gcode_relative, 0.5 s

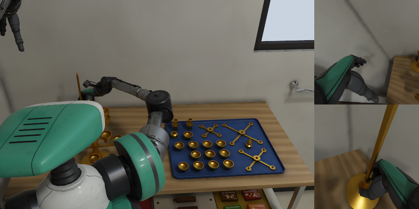R 698 -250 89, -5 45 -89, 99 12 1, 28, tips 15 17 125, 15 76 125, 6 44 74, -10 40 66, -22 40 59. L 478 -4 586, 11 3 -99, -95 -28 -12, 96, tips 15 12 123, 21 -106 124, 4 -106 125, -13 -107 122, -28 -104 102. Base. Camera -484 89 967, 68 -44 -58, -54 -84 1

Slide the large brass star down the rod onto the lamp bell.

T1 G91 G1 X-32.5 Y-77.4 Z17.2 A-0.8 B0.2 C-9.6 S27.8
